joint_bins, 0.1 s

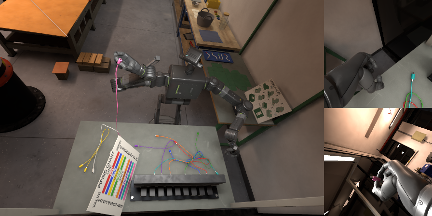R joints 106 65 -49 117 -17 -94 115, 343 -464 1616, 81 -41 41, -56 -73 39, 2, tips 19 34 106, 20 57 108, 7 45 62, -10 43 56, -22 41 51. L joints 76 57 -82 99 47 -88 127, 540 361 965, 29 -19 -94, -24 -96 12, 14, tips 17 -27 106, 17 -68 108, 6 -43 74, -10 -40 66, -22 -39 60. Torso joints 338. Base. Camera 870 -355 2057, -56 14 -81, 3 99 15

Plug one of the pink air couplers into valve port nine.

128 122 130 123 123 121 133 0 128 128 128 128 128 128 128 128 128 128 128 128 128 128 128 128 128 128 128 128 128 128 37 128 128 128 128 128 128 128 128 128 128 128 128 128 128 128 128 128 128 128
